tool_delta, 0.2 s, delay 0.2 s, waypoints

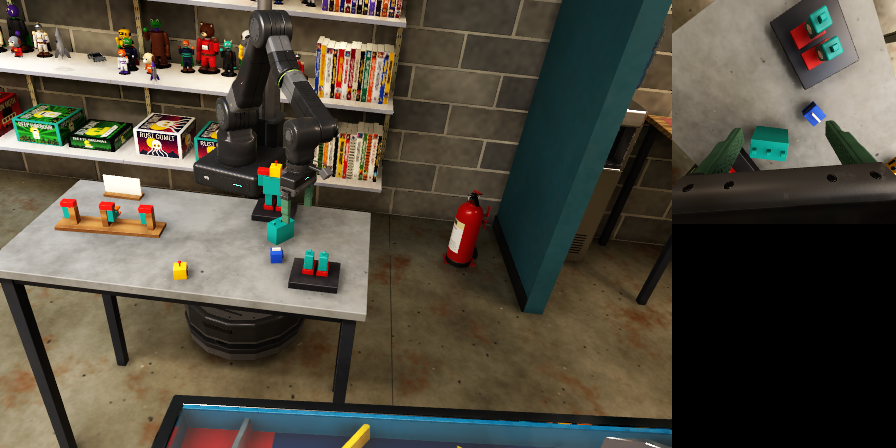R -47 706 1164, 0 100 0, -49 0 -87, 98. Base. Camera 852, 5 54 84, 100 -8 0

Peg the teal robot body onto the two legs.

R430466523500500517500 B500499500
